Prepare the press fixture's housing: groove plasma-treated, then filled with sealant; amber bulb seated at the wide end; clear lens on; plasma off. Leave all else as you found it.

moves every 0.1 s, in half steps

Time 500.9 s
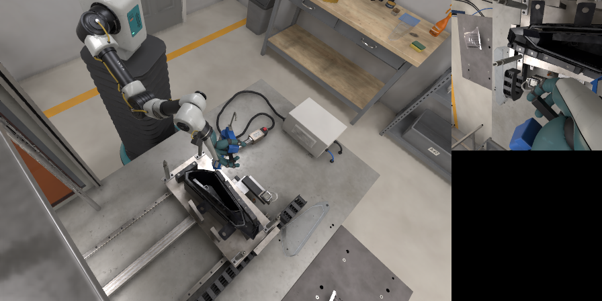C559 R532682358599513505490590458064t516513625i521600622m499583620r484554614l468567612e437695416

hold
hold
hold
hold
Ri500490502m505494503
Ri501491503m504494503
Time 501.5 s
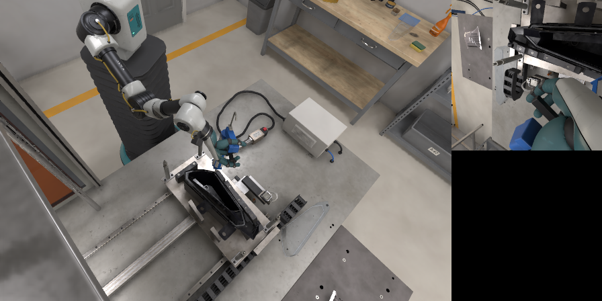C559 R532682358599513505491590458062t516513625i521598623m500582621r484554614l468567612e437695416

Ri504494503m504488497
Ri503486500m501488496
Ri502486500m501488496
Ri500486500m500489495
Ri499487498m500489494
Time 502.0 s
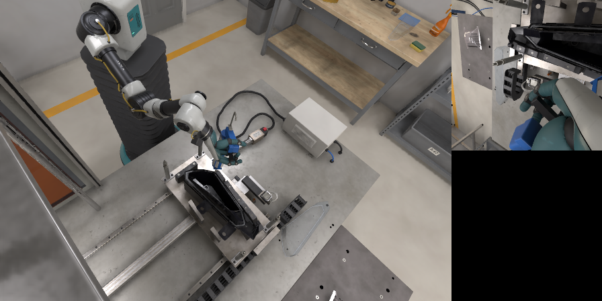C559 R532682358599513505491590458043t515512625i525578625m504562616r484554614l468567612e437695416

Ri498487498m500489494
Ri499491499m501490494
Rt498516499i499496500m501491493
hold
Rm500491493
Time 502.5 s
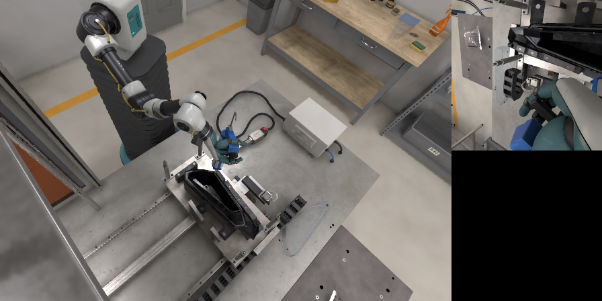C559 R532682358599513505491590458035t515512625i523571624m505552609r484552613l469566612e437695416

Rm500491492
Ri499494501m500492494
hold
hold
Rt497517499r502495498
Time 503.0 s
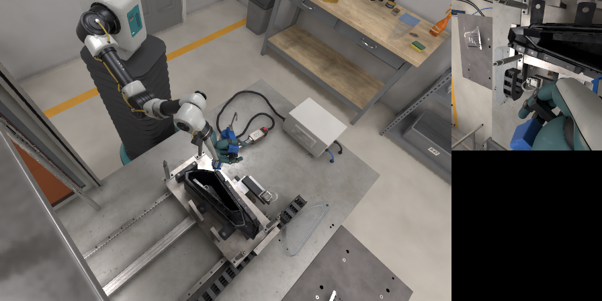C559 R532682358599513505491590458032t515512625i523569625m505549606r485551612l469565612e437695416

hold
hold
hold
hold
hold
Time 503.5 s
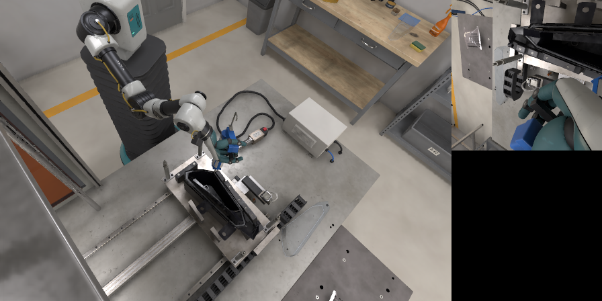C559 R532682358599513505491590458032t515512625i523568625m505549606r485551613l469565612e437695416

hold
Ri500510501m500509507
Ri500514501
Ri499514501m501510507
Rt496516499i499514500m501511506
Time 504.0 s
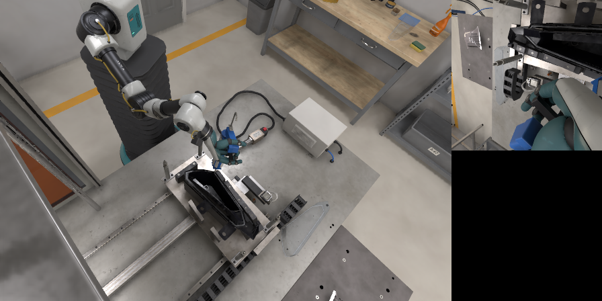C559 R532682358599513505491590458044t515513625i522584627m505560615r484554614l469567612e437695416

Ri499514499m500511505r503492496
Ri500514498m500510503
Ri501512498m500509501
Ri502507499m500509501
hold
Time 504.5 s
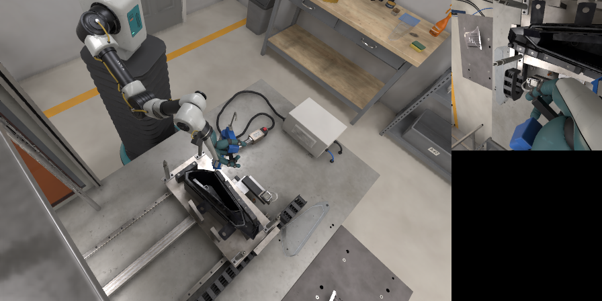C559 R532682358599513505491590458061t515513625i523602625m506575619r484554614l468567612e437695416

hold
hold
R485492509502498498500
R477492514502494498500
R477492512
hold
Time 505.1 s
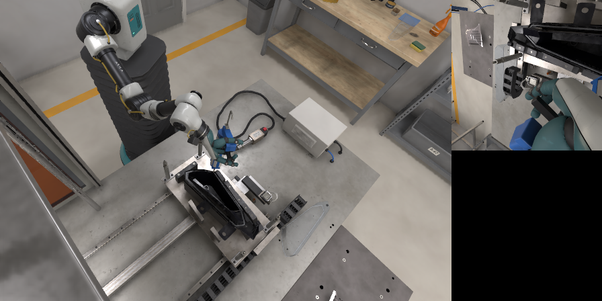C559 R529682359599511507493590457063t515513625i523603625m506578619r484554614l468567612e433698415

hold
hold
hold
hold
Ri498492501m498494502
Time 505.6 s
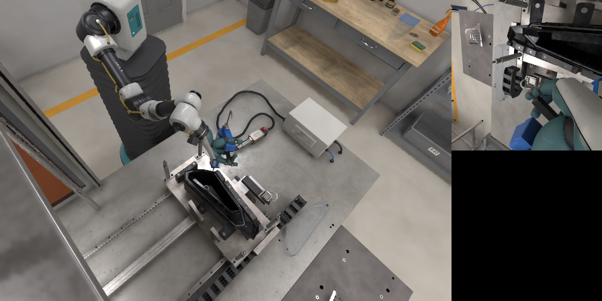C559 R529682360599511508493590457062t515513625i523603625m506578619r484554614l468567612e433697415

R496492504502500500500i498486503m498492501
Ri501486502m499488496
Ri502486501m500488495
Ri503486501m501489495
Ri503486500m501489494
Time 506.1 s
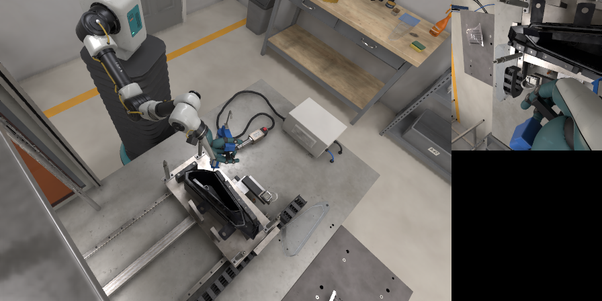C559 R529682359599510508494590457045t515513625i524583627m504561616r484554614l468567612e433698415

Ri502486499m501490494
Ri501486499m500490493
Ri498486498m500491493
Rt497517499i496487498m501491493r502494497
hold
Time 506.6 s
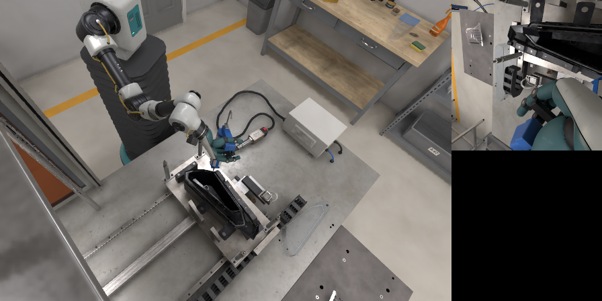C559 R529681360599510508494590457033t514512625i525570626m505550608r485551613l469565612e433698415

Ri498493499m500492495
Rm501492495
Rt499518499i501511501m498509507r502496498
Ri501514501m498509507
Ri499514501m498510507
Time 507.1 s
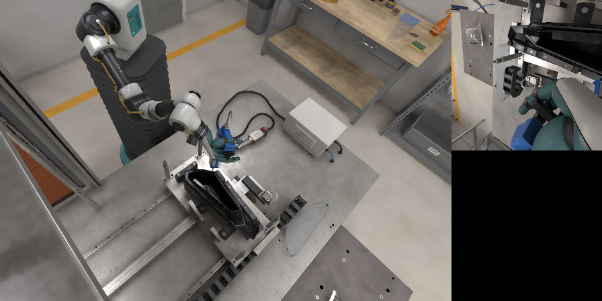C559 R529682359599510508494590457040t515512626i524579627m503555613r485552613l469566612e433698415

Rt497517499i498514499m498511506
Rt497516499i498514499m498511505
Ri499514498m499509503r503492496l507491499
Rt496515499i502512498m500509501
Ri503508498m500508500
